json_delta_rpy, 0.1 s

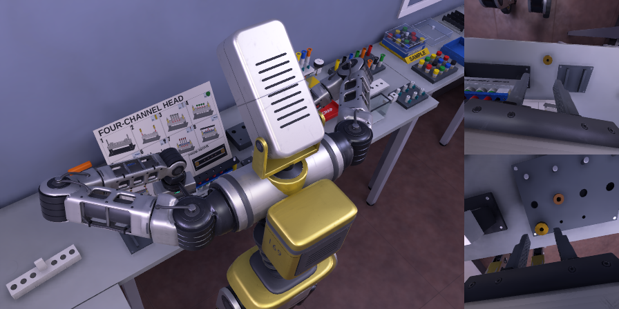R 305 -188 63, 0 0 -100, 3 -100 0, 43. L 285 159 140, 0 0 -100, 14 99 0, 44. Base. Camera -383 428 1216, 54 -37 -76, -53 -84 3

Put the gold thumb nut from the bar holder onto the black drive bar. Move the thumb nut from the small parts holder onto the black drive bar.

{"left": {"position": {"x": -1.7, "y": 4.9, "z": -19.9}, "rotation": {"roll": -0.1, "pitch": -0.1, "yaw": 2.5}}}
